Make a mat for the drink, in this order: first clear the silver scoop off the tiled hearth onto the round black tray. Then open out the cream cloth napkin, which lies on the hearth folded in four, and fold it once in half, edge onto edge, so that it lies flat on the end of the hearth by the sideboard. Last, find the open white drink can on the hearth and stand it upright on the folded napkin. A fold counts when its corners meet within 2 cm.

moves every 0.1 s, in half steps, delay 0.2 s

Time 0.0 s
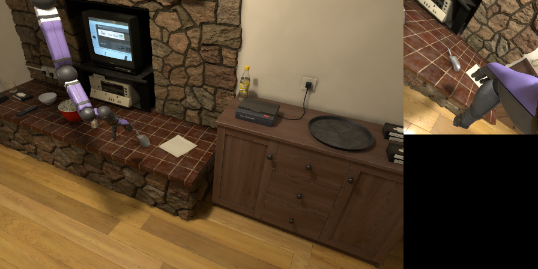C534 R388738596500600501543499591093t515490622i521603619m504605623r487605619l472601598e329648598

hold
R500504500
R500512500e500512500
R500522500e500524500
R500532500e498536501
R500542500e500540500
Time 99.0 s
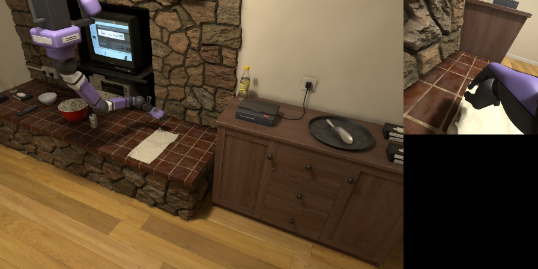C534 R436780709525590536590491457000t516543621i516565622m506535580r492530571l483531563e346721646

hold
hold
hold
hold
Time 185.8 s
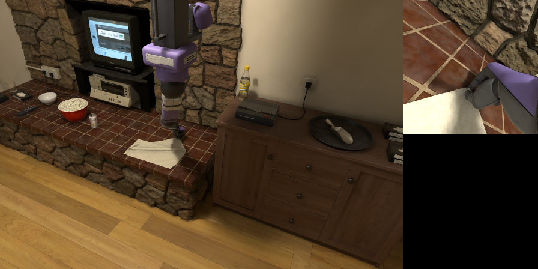C534 R464807687499600497547503588000t517545620i516559621m506536583r492529572l484531563e461709595

Rr500499496l500500497
R500488497502498499500m501499496r500500496
R499466491m501499496
R498452484500496500500m501499496r500500497
R497446482500496500500m500499496r500500497l501500500
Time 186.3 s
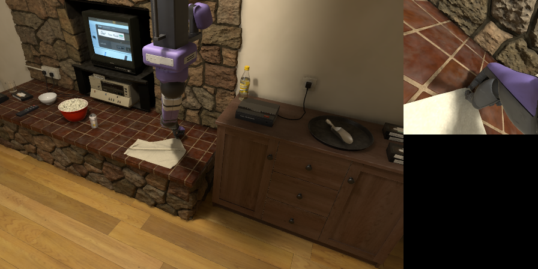C534 R464806687499600498546502589000t517545620i516559621m506536580r492528567l483531558e461710594

R499448486502496499500m500499496
R498456487m500499496r500501498
R499472491500498500500m500499496
hold
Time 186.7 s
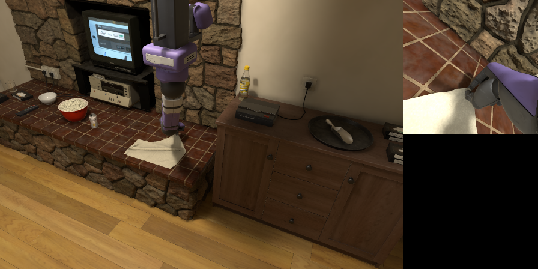C534 R464795684499600498544502590000t516545620i516559621m507535576r492528565l483531557e463716582

Rm500499497
hold
Rm500499498
R501488484503494500500m500499498
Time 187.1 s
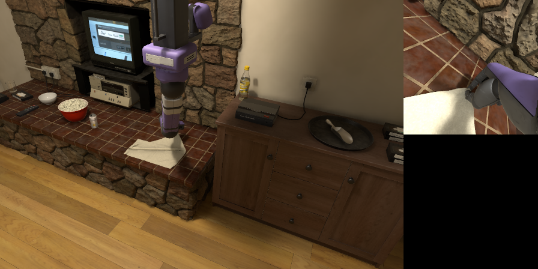C534 R463792682499600498543502590000t516545620i516559621m507534572r492529564l483531557e463718580

R499468458506486498500
R499456431509480496500
R497454418510476497500
R498458415512474499500
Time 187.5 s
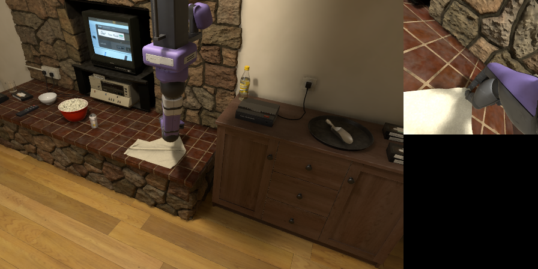C534 R463787677500600501538499593000t516545620i516559621m507533570r492529564l483531557e465720574

R499466410513472501500
R496476406513472501500
R498482405513472501500
R499490407511472502500
